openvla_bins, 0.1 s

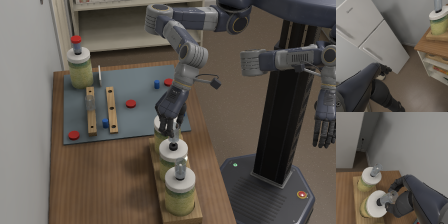R 18 54 1494, 0 74 67, -61 54 -59, 26, tips 15 26 124, 23 67 125, 6 67 125, -10 43 56, -22 42 51. L 470 58 1529, 1 74 68, 22 -66 72, 96, tips 15 12 123, 21 -106 124, 4 -106 125, -13 -107 122, -28 -104 102. Base. Camera 2158, 0 -74 -67

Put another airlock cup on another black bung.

128 130 130 129 127 129 32 128 128 128 128 128 128 128 128 128 128 128 128 128 128 128 128 128 128 128 128 128 255 128 128 128 128 128 128 128 128 128 128 128 128 128 128 128 128 128 128
